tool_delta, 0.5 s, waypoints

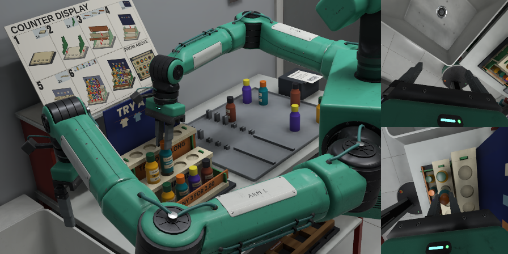R -134 748 1342, -13 98 -15, -72 1 69, 22. L -284 680 979, 0 100 0, 32 0 95, 110. Base. Camera 939, -4 46 89, 100 8 0

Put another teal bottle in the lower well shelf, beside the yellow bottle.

R500500513500500501478 L500500500500500500500 B500500500
